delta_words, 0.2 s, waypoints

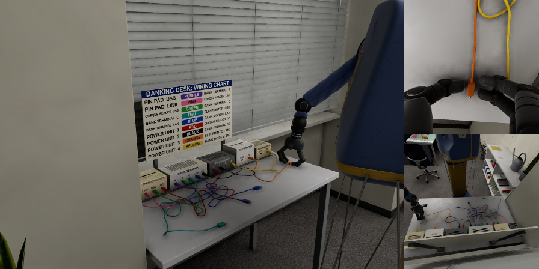R 498 715 1732, -11 98 15, -80 -18 57, 24, tips 0 -24 158, 15 23 160, -15 23 160. Camera 721, -1 29 96, 100 2 0

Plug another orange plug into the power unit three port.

R left 1 down 5 tipleft 1 open 1t500499501i500500500m500500500
